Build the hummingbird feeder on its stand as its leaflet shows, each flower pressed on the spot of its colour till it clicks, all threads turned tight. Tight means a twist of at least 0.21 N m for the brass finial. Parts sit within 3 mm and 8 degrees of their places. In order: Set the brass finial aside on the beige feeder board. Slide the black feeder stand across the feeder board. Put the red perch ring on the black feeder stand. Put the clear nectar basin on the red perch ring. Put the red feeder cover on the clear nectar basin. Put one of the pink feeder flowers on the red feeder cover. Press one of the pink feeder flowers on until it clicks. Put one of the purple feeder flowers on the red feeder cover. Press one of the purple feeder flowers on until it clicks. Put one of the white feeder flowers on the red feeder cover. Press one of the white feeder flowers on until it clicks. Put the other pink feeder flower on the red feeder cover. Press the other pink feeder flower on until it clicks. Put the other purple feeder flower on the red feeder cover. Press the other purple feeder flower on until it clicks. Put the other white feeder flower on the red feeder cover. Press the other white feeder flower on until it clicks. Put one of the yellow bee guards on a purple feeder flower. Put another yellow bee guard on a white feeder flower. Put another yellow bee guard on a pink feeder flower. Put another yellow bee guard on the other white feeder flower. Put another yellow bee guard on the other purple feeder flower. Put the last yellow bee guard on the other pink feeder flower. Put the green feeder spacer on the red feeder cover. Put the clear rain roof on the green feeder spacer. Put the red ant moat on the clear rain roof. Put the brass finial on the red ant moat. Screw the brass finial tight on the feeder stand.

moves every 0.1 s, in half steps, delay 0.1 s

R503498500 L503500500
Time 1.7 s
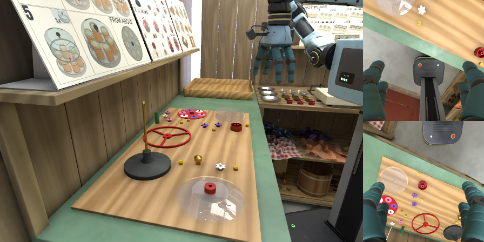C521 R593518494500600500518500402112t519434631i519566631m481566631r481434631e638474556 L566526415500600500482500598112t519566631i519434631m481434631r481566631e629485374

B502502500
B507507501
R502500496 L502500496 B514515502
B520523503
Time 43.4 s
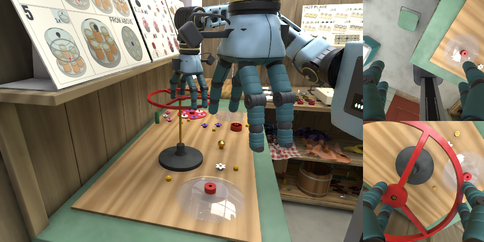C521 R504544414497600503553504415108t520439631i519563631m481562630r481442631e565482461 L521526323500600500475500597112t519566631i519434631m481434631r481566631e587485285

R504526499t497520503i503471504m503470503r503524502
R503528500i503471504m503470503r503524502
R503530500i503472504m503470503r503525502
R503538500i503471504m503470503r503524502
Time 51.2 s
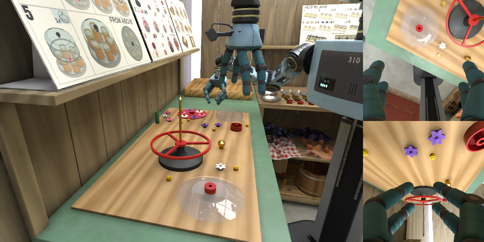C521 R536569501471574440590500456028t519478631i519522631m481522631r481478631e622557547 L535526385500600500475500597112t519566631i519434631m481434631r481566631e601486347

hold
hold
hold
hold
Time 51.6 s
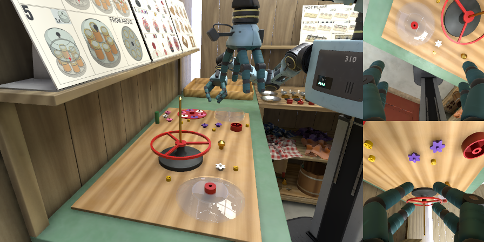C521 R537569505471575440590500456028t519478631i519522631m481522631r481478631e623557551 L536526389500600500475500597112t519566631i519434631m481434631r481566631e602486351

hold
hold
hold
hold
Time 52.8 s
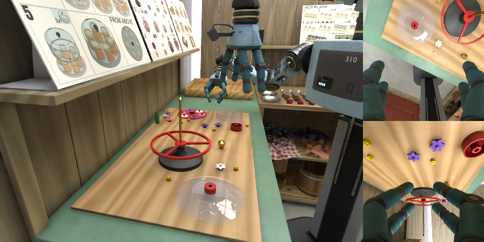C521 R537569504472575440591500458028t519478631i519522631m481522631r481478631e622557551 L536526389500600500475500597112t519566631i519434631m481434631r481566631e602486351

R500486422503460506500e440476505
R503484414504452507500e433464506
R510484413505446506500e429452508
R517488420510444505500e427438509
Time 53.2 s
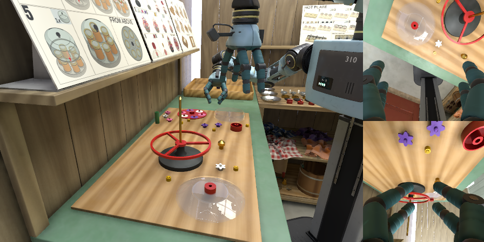C521 R536567494481575436596503474028t519478631i519522631m481522631r481478631e613553552 L536526389500600500475500597112t519566631i519434631m481434631r481566631e602486351

R523494436513446502500e434426511
R526498460515450502500e446414511
R526502487518456500500e461402514
R523506520519466497500e477396513
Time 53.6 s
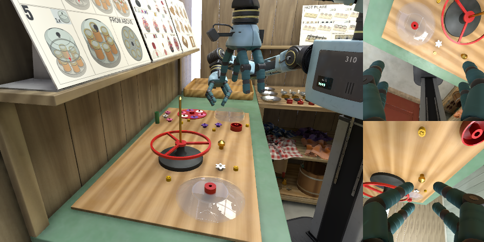C521 R540566481501579439599505509028t519478631i519522631m481522631r481478631e602542554 L536526389500600500475500597112t519566631i519434631m481434631r481566631e602486351

R521508551519476494500e500394518
R520506579516488494500e523394520
R522502602513500494500e546402518
R524498616507510493500e564420518
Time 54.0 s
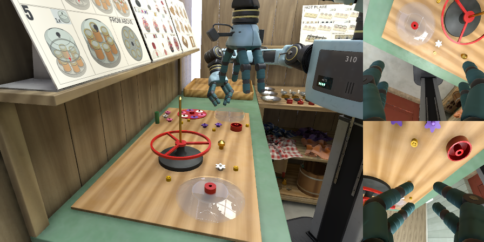C521 R543567485512584448597501525028t519478631i519522631m481522631r481478631e601524556 L536526389500600500475500597112t519566631i519434631m481434631r481566631e602485351

R526494622500520494500e578440515
R532494622493526495500e588462515
R538498614487530498500e590478510
R540500601483532499500e590492508
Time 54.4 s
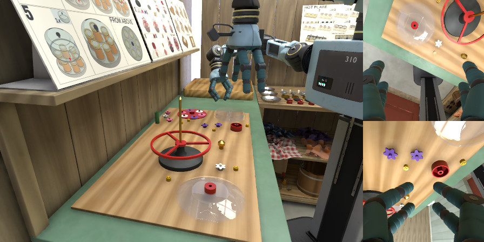C521 R547567506511585449599498517028t519478631i519522631m481522631r481478631e613511559 L536526389500600500475500597112t519566631i519434631m481434631r481566631e602486351

R541504587482530500500e582502504
R539506570480528502500e574510501
R535510554481524503500e561514499
R529510538484520503500e550518498
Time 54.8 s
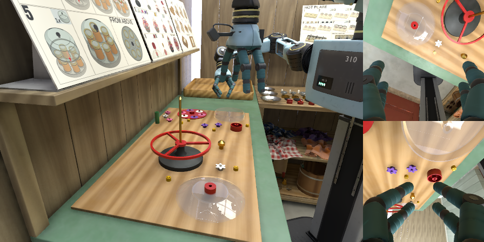C521 R553567522500579439600499499028t519478631i519522631m481522631r481478631e628510560 L536526389500600500475500597112t519566631i519434631m481434631r481566631e602486351

R521506527489514502500
R513504515493508501500
hold
hold
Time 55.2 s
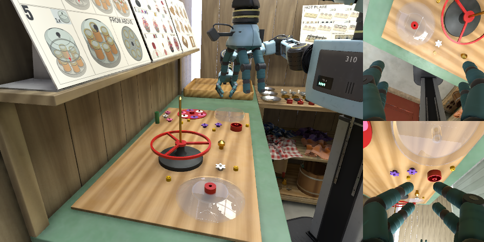C521 R556569528493574433599500490028t519478631i519522631m481522631r481478631e635512560 L536526389500600500475500597112t519566631i519434631m481434631r481566631e602486351

hold
R512514511500498500500
R520532525500494500500
R529552544500488500500
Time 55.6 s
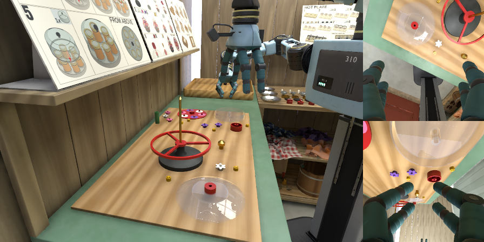C521 R557569528493573433599500489028t519478631i519522631m481522631r481478631e635512560 L536526389500600500475500597112t519566631i519434631m481434631r481566631e602486351

R534562556500484500500
R530566545500484500500
R526562525500488500500
R515552502
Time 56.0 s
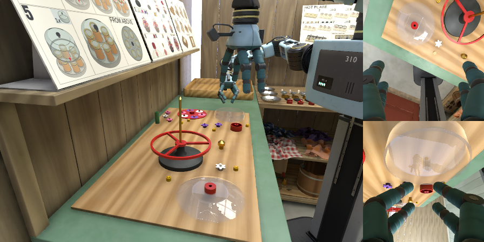C521 R562580537499573431600500498028t519478631i519522631m481522631r481478631e634513560 L536526389500600500475500597112t519566631i519434631m481434631r481566631e602486351

R509540489501496501500
R504522486
R503510492
hold
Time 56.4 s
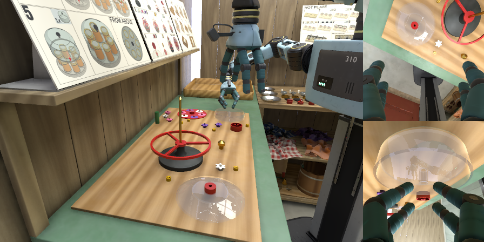C521 R563587536500573431600500500028t519478631i519522631m481522631r481478631e631514560 L536526389500600500475500597112t519566631i519434631m481434631r481566631e602486351

R503500497
hold
hold
R502508487
R503518479
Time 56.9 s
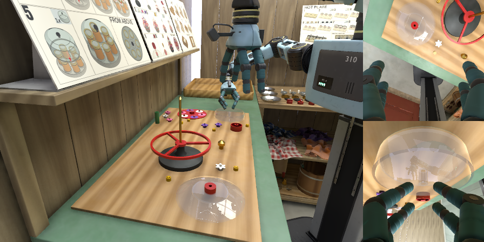C521 R563587535500573432600500500028t519478631i519522631m481522631r481478631e631514560 L536526389500600500475500597112t519566631i519434631m481434631r481566631e602486351

R503526473
R501524475
R501520477e496510501
R501516483
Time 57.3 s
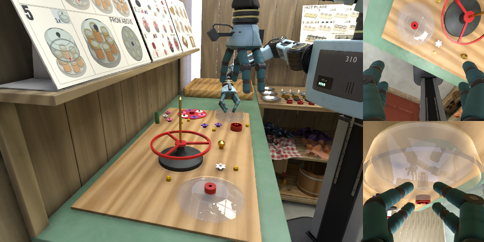C521 R563591532500573432600500500028t519478631i519522631m481522631r481478631e630514560 L536526389500600500475500597112t519566631i519434631m481434631r481566631e602486351

hold
R503504494
hold
hold
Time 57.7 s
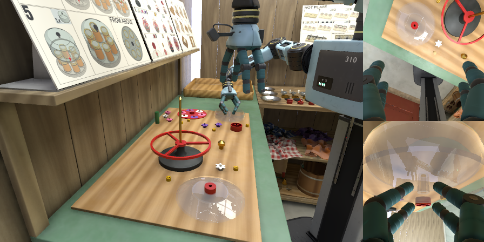C521 R563593530500573432600500500028t519478631i519522631m481522631r481478631e630516561 L536526389500600500475500597112t519566631i519434631m481434631r481566631e602486351

R501498499
Rt500505500i500495500m500495500r500505500
hold
Rt500505500i500495500m500495500r500505500
Rt500505500i500495500m500495500r500505500
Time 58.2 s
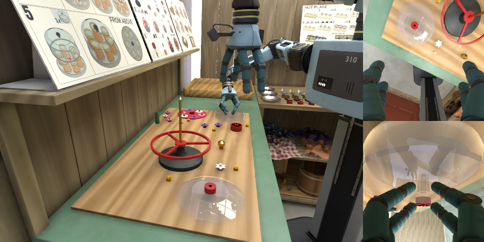C521 R563593530500573432600500500020t519482631i519518631m481518631r481482631e630516561 L536526389500600500475500597112t519566631i519434631m481434631r481566631e602486351

Rt500505500i500495500m500495500r500505500
Rt500505500i500495500m500495500r500505500
Rt500500499i500501500m500495500r500505500
Ri500501500m500495500r500505500
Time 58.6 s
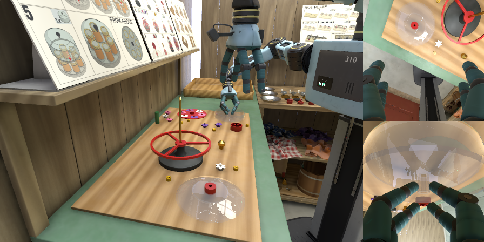C521 R563593530500573432600500500014t519485632i519516632m481513631r481487631e630516561 L536526389500600500475500597112t519566631i519434631m481434631r481566631e602486351

Rt500499499m500495500r500505500
Rm500495500r500505500
Rm500495500r500505500
Rt500505499i500490497m500493497r500507497
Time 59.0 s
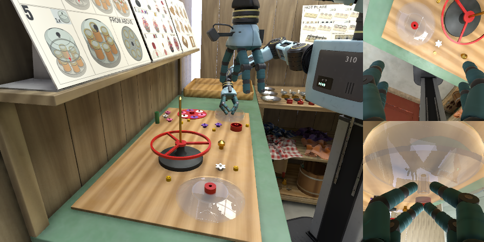C521 R563593530500573432600500500017t519484631i519517632m481507631r481492631e630516561 L536526389500600500475500597112t519566631i519434631m481434631r481566631e602486351

Rt500511496i500481493m500485492r500515492
Rt500515494i500475488m500479487r500521487
Ri500477489
R501492499t500515494r500520488
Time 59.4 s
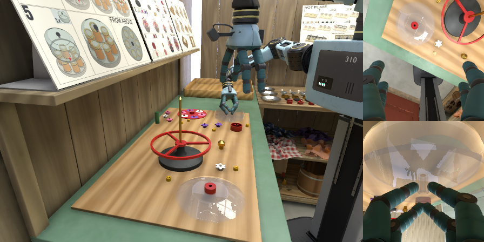C521 R563593530500573432600500500011t519486630i519514631m481505630r481495630e630516561 L536526389500600500475500597112t519566631i519434631m481434631r481566631e602486351

R501488499
R501480499
R503474497
R503466497
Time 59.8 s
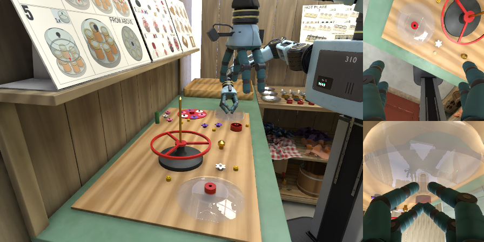C521 R563591530500573432600500500011t519486630i519514631m481505630r481495630e630515561 L536526389500600500475500597112t519566631i519434631m481434631r481566631e602486351

R504464499
R503472500
hold
R501492499
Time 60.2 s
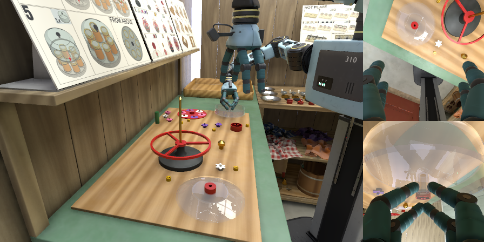C521 R563587530500573432600500500011t519486630i519514631m481505630r481495630e633514560 L536526389500600500475500597112t519566631i519434631m481434631r481566631e602486351

hold
hold
hold
R498474491500502500500
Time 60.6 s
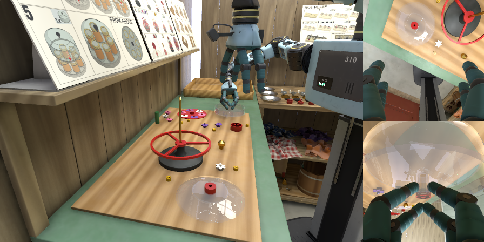C521 R563586530500573432600500500011t519486630i519514631m481505630r481495630e633514560 L536526389500600500475500597112t519566631i519434631m481434631r481566631e602486351

R490450480500504500500
R478424458500506500500
R466410439500506500500
R456406421500506500500e483502502
